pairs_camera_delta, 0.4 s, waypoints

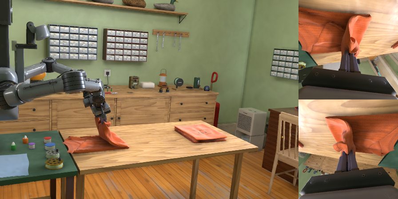R -279 133 1816, 3 73 69, -87 36 -34, 7. L -346 100 1955, 41 91 -8, 87 -36 34, 4. Base. Camera 692, 7 -98 -20

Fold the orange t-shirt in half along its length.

R: position x=-2 y=+1 z=-1 rotation rx=+0.1 ry=+0.1 rz=-0.2 grip=-1 | L: position x=-2 y=+1 z=-1 rotation rx=+0.1 ry=+0.1 rz=-0.2 grip=+2 | base forward=+0 left=+0 turn_left=+0.0
